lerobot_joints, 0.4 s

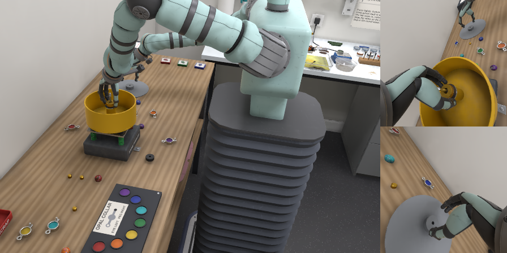R joints 34 44 -34 70 62 -53 24, 573 -328 56, 0 0 -100, 98 18 0, 50, tips 13 8 105, 18 71 106, 3 70 105. L joints 115 37 -136 100 73 -15 74, 497 94 188, -11 7 -99, -82 56 13, 37, tips 13 -15 105, 18 -64 105, 3 -64 106. Torso joints 342. Base. Camera 99 1081 822, 10 -82 -57, -98 -17 7
{"right_j1.pos": 34.3, "right_j2.pos": 44.4, "right_j3.pos": -34.1, "right_j4.pos": 70.2, "right_j5.pos": 62.3, "right_j6.pos": -52.7, "right_j7.pos": 24.0, "right_grip.pos": 62, "right_thumb_x.pos": 12.7, "right_thumb_y.pos": 8.0, "right_thumb_z.pos": 104.5, "right_index_x.pos": 18.0, "right_index_y.pos": 70.6, "right_index_z.pos": 105.5, "right_middle_x.pos": 3.3, "right_middle_y.pos": 70.3, "right_middle_z.pos": 105.2, "left_j1.pos": 114.6, "left_j2.pos": 36.9, "left_j3.pos": -136.1, "left_j4.pos": 99.6, "left_j5.pos": 73.2, "left_j6.pos": -15.2, "left_j7.pos": 74.2, "left_grip.pos": 46, "left_thumb_x.pos": 12.6, "left_thumb_y.pos": -14.7, "left_thumb_z.pos": 104.5, "left_index_x.pos": 18.1, "left_index_y.pos": -64.2, "left_index_z.pos": 105.1, "left_middle_x.pos": 3.4, "left_middle_y.pos": -64.2, "left_middle_z.pos": 105.7, "t1.pos": 341.9, "forward.pos": 0.0, "left.pos": 0.0, "turn_left.pos": 0.0}

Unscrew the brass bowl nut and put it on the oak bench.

{"right_j1.pos": 34.3, "right_j2.pos": 44.3, "right_j3.pos": -34.1, "right_j4.pos": 70.1, "right_j5.pos": 62.2, "right_j6.pos": -52.6, "right_j7.pos": 23.9, "right_grip.pos": 63, "right_thumb_x.pos": 12.7, "right_thumb_y.pos": 7.7, "right_thumb_z.pos": 104.5, "right_index_x.pos": 17.9, "right_index_y.pos": 70.8, "right_index_z.pos": 105.5, "right_middle_x.pos": 3.3, "right_middle_y.pos": 70.4, "right_middle_z.pos": 105.2, "left_j1.pos": 119.2, "left_j2.pos": 30.7, "left_j3.pos": -146.5, "left_j4.pos": 97.1, "left_j5.pos": 62.7, "left_j6.pos": 2.7, "left_j7.pos": 72.4, "left_grip.pos": 46, "left_thumb_x.pos": 12.7, "left_thumb_y.pos": -14.4, "left_thumb_z.pos": 104.5, "left_index_x.pos": 18.1, "left_index_y.pos": -64.4, "left_index_z.pos": 105.1, "left_middle_x.pos": 3.3, "left_middle_y.pos": -64.8, "left_middle_z.pos": 105.6, "t1.pos": 342.7, "forward.pos": -0.1, "left.pos": 0.0, "turn_left.pos": 0.0}
